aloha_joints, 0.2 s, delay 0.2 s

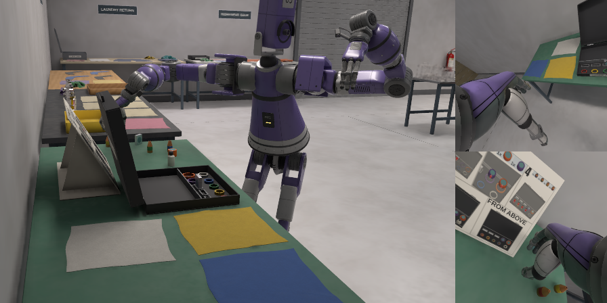R joints 121 106 -100 114 54 -68 66, 372 -559 125, 0 0 -100, 64 -77 0, 40, tips 15 20 124, 24 74 125, 6 74 125, -10 41 66. L joints 39 91 37 121 98 -102 32, 351 365 384, 0 0 -100, -100 0 0, 96, tips 15 12 123, 21 -106 124, 4 -106 125, -13 -107 122. Torso joints 437. Base. Camera 1854 599 556, -88 -38 -27, -41 91 3
[0.689, 1.584, 0.641, 2.111, 1.707, -1.772, 0.559, 1.00, 0.015, 0.012, 0.123, 0.021, -0.106, 0.124, 0.004, -0.106, 0.125, -0.013, -0.107, 0.122, 2.110, 1.851, -1.745, 1.987, 0.934, -1.193, 1.148, 0.41, 0.015, 0.020, 0.124, 0.024, 0.074, 0.125, 0.006, 0.074, 0.125, -0.010, 0.041, 0.066, 0.437, 0.000, 0.000, 0.000]

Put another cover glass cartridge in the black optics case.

[0.688, 1.586, 0.640, 2.109, 1.708, -1.770, 0.559, 1.00, 0.015, 0.012, 0.123, 0.021, -0.106, 0.124, 0.004, -0.106, 0.125, -0.013, -0.107, 0.122, 2.077, 1.827, -1.749, 1.758, 0.989, -1.063, 1.022, 0.41, 0.015, 0.020, 0.124, 0.024, 0.074, 0.125, 0.006, 0.074, 0.125, -0.010, 0.041, 0.066, 0.436, 0.000, 0.000, 0.000]
